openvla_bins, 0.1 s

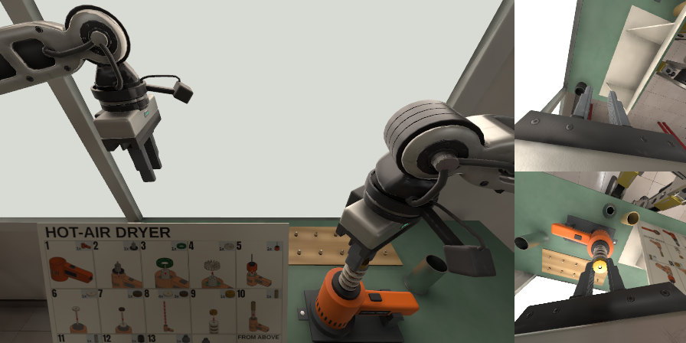R 163 134 326, 0 79 61, -87 30 -39, 23. L -198 -5 387, 0 80 61, 8 60 -79, 28. Base. Head 9 37. Camera 1362, 0 -80 -61

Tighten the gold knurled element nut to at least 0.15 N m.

128 129 129 128 153 147 0 128 128 128 128 128 128 66 128 128 128 128 128
